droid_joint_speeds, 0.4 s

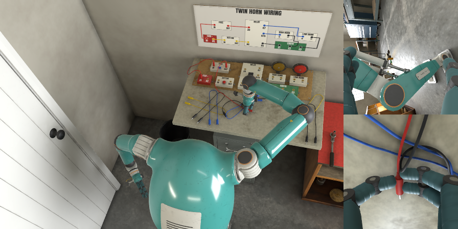R joints 117 69 -80 107 -80 87 -107, 498 -176 869, -1 -1 -100, 99 -16 -1, 5, tips 0 -15 130, 12 7 131, -12 9 130. L joints 46 56 -112 53 -20 70 -1, 23 370 455, -68 -63 -38, 24 29 -93, 126, tips 0 75 145, 12 -74 147, -12 -74 147. Torso joints 362. Base. Camera -509 -291 2340, 50 29 -82, 29 -94 -16

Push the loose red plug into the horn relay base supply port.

[-0.03, 0.00, -0.01, 0.01, -0.02, -0.02, 0.00, 1.00, 0.000, 0.000, 0.000, 0.000, 0.000, 0.000, 0.000, 0.000, 0.000, 0.00, 0.00, 0.00, 0.01, 0.00, 0.00, 0.00, 0.00, 0.000, 0.000, 0.000, 0.000, 0.000, 0.000, 0.000, 0.000, 0.000, 0.000, 0.000, 0.000, 0.000]
